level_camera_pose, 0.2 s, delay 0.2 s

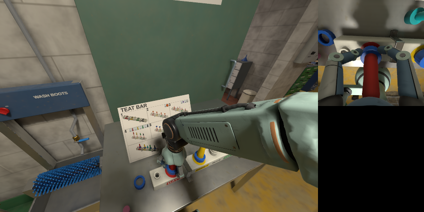R 59 488 237, 0 100 0, 99 0 -11, 44, tips 0 -30 146, 29 9 146, -22 20 146. Base. Camera 574, 0 56 83, 100 0 0
R515622309500600500599500489044t500500500i500500500m500500500 B500500500

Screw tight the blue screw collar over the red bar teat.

R515622309500600500600500497029t500520492i469499488m519475487
